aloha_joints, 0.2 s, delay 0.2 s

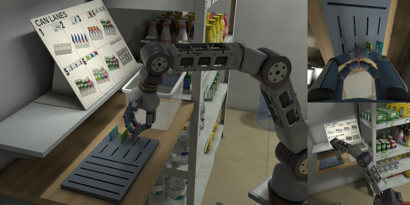R joints 26 21 65 -9 81 36, 832 -310 70, 12 -24 -96, 45 -85 27, 0, tips 18 -7 147, 18 8 146, -18 7 145, -18 -8 146. Torso joints 65. Base. Camera 1387 407 600, -59 -68 -44, -75 66 -1
[0.458, 0.370, 1.132, -0.165, 1.420, 0.629, 0.00, 0.018, -0.007, 0.147, 0.018, 0.008, 0.146, -0.018, 0.007, 0.145, -0.018, -0.008, 0.146, 0.065, 0.000, 0.000, 0.000]

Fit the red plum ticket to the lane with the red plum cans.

[0.412, 0.155, 1.331, -0.190, 1.438, 0.641, 0.00, 0.018, 0.003, 0.142, 0.018, -0.007, 0.139, -0.018, -0.005, 0.140, -0.018, 0.006, 0.139, 0.065, 0.000, 0.000, 0.000]
